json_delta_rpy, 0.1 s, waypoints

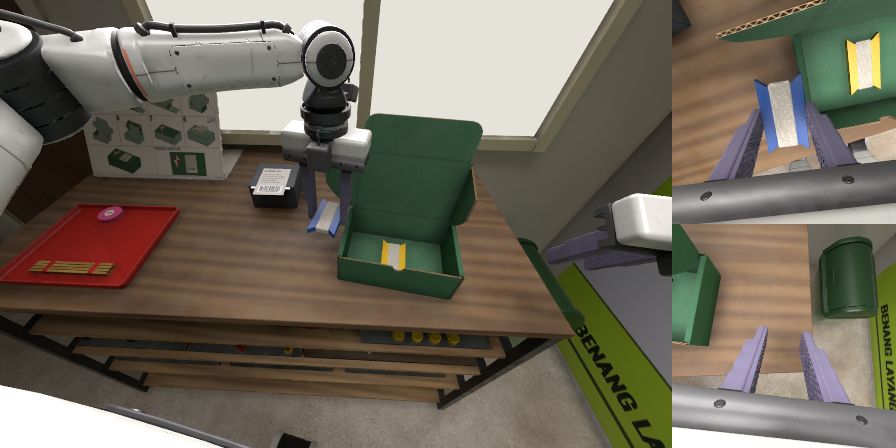R 461 -280 152, 45 1 -89, 3 -100 0, 40. L 490 118 131, -1 0 -100, -4 -100 0, 51. Base. Camera 149 19 460, 69 17 -71, 24 -97 0

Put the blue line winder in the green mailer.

{"right": {"position": {"x": -0.6, "y": 0.0, "z": 0.0}, "rotation": {"roll": 0.3, "pitch": 0.2, "yaw": -0.1}}, "left": {"position": {"x": 14.7, "y": -90.7, "z": 0.1}, "rotation": {"roll": -0.4, "pitch": -0.5, "yaw": -0.7}, "grip": 0.32}}
